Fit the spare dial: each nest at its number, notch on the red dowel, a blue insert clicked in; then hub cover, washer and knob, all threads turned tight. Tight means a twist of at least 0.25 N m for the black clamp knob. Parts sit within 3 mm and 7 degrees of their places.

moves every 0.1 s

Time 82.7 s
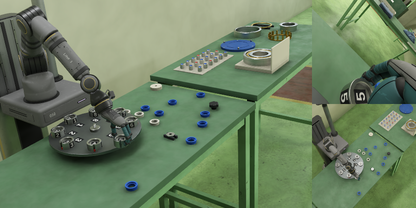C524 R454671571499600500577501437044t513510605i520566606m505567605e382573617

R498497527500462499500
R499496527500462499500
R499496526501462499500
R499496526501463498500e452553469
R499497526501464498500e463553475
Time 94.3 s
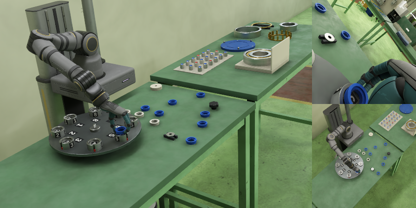C524 R452671589504600497591496458034t513513604i520560605m505560605e376602654

hold
hold
R500501500t501506499i499498499m500497499
Rt501500500i500499500m500499500
Rt500499500i500501500m500501500
Rt500498500i500502500m500502500
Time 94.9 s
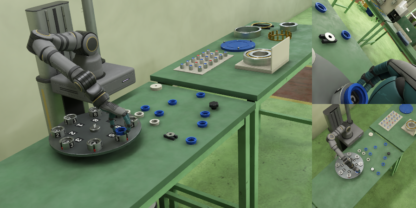C524 R452671589503600497591496458036t513512604i520561606m505561605e376602654

R499496501501500502500t500498500i500502500m500502500
R499491502503500503500t500497500i500503500m500503500
R499490501503500503500t500492500i500509500m500509500
Rt500495500i500508500
Rt500499500
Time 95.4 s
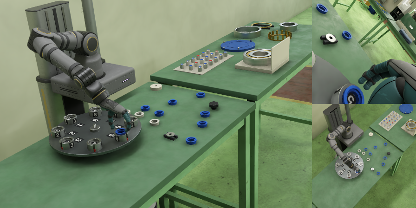C524 R452669590500600500591500458051t513506604i520569606m506569605e377600655

hold
hold
Rt500504500i500497500m500497500
R500501500t500509500i500492500m500491500
Rt500513500i500488500m500488500
R501502500t500502500i500497500m500497500
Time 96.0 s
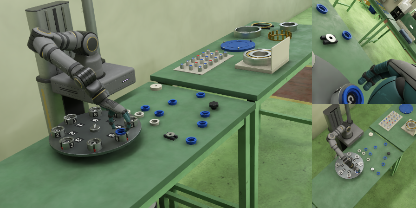C524 R452669589500600500591500458037t513514604i520564606m506564605e377600654

Rt500505499i499498499m500498499
R501501500t500501500i500497500m500497500
R500501500t500503500i500495500m500495500
R500501500t500503500
R500504500t500501500i500499500m500499500
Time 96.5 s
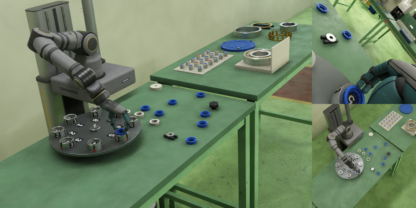C524 R452670590500600500591500458028t513518604i520559605m506558605e377600654

R500506500t500505499i500498499m500498499
R500510500t501509499i499496499m500496499
R500514500500500501500t501510498i499495499m500496499
R500517500
R500519500
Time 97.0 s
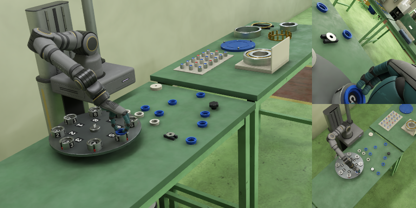C524 R452670590501600499591499458024t513520604i520558605m506555604e378600654

hold
R499516500
R499506500
R499496500
R499493500
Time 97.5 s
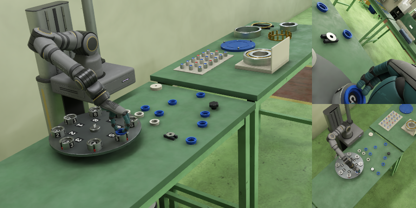C524 R452670590500600500591500458023t513521604i520558605m506554603e378600654

hold
hold
Rt499494502i501503501m500504502
hold
hold
